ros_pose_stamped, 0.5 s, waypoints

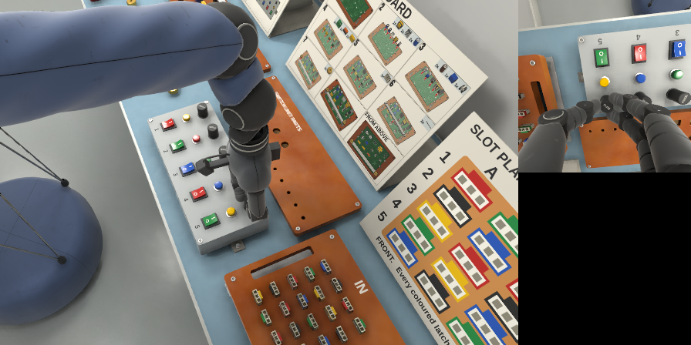R 598 -696 77, 1 1 -100, 28 96 1, 9, tips 0 -16 177, 15 16 177, -15 14 177. Base. Camera 393 -1055 779, 29 48 -83, 85 -52 1
pose: {position: {x: 0.5978, y: -0.6961, z: 0.0769}, orientation: {x: 0.143, y: 0.990, z: 0.004, w: 0.002}}
gripper: {position: 0.0089}
thumb: {thumb_x: 0.0000, thumb_y: -0.0164, thumb_z: 0.1766}
index: {index_x: 0.0152, index_y: 0.0162, index_z: 0.1774}
middle: {middle_x: -0.0152, middle_y: 0.0138, middle_z: 0.1773}
base: {forward: 0.0000, left: 0.0000, turn_left: 0.000}

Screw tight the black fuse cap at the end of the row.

pose: {position: {x: 0.5956, y: -0.6915, z: 0.0759}, orientation: {x: 0.589, y: 0.808, z: 0.006, w: -0.002}}
gripper: {position: 0.0000}
thumb: {thumb_x: 0.0000, thumb_y: -0.0055, thumb_z: 0.1718}
index: {index_x: 0.0152, index_y: 0.0099, index_z: 0.1751}
middle: {middle_x: -0.0152, middle_y: 0.0082, middle_z: 0.1746}
